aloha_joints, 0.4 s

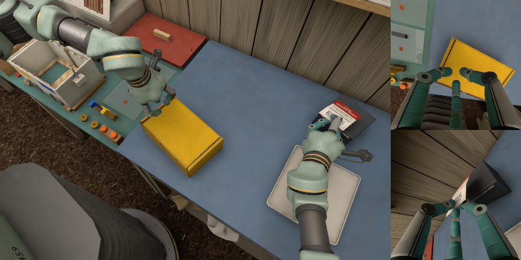R joints 77 46 -100 73 -15 -25 -59, 781 -340 939, 96 12 -24, -23 -2 -97, 0, tips 0 -9 146, 5 2 146, -6 2 146. L joints 96 23 -97 101 -128 98 9, 530 69 940, 21 0 -98, 75 -64 16, 21, tips 0 17 147, 15 -8 146, -19 -10 148. Torso joints 342. Base. Camera 313 -292 1524, 32 34 -88, 65 -76 -5
[1.673, 0.407, -1.692, 1.769, -2.233, 1.715, 0.162, 0.15, 0.000, 0.017, 0.147, 0.015, -0.008, 0.146, -0.019, -0.010, 0.148, 1.348, 0.807, -1.751, 1.269, -0.259, -0.432, -1.031, 0.00, 0.000, -0.009, 0.146, 0.005, 0.002, 0.146, -0.006, 0.002, 0.146, 0.342, 0.000, 0.000, 0.000]

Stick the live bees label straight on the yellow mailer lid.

[1.658, 0.426, -1.628, 1.466, -2.144, 1.796, 0.316, 0.13, 0.000, 0.017, 0.147, 0.015, -0.008, 0.146, -0.015, -0.008, 0.146, 1.316, 0.748, -1.726, 1.478, -0.089, -0.741, -1.018, 0.06, 0.000, 0.007, 0.137, -0.013, -0.008, 0.132, 0.012, -0.007, 0.132, 0.342, 0.000, 0.000, 0.000]
